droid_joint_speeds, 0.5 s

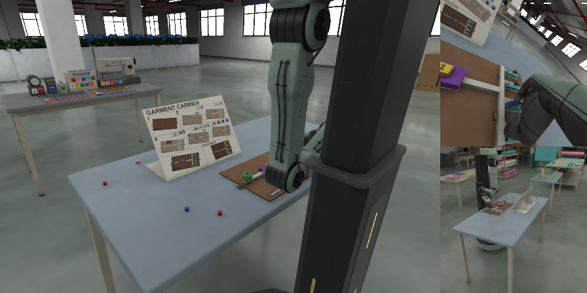R joints 90 -4 120 35 -94 -55, 206 -372 886, 4 -2 -100, 90 -44 5, 10, tips 22 35 129, 24 77 130, 8 52 89, -13 48 79. Torso joints 692. Base. Camera -301 604 1387, 68 -62 -40, -67 -74 0

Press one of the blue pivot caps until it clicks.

[0.00, -0.02, -0.07, 0.00, 0.07, -0.05, 0.90, 0.000, 0.000, 0.000, -0.003, 0.003, 0.003, 0.000, 0.000, 0.000, 0.000, 0.000, 0.000, -0.001, 0.000, 0.000, 0.000]
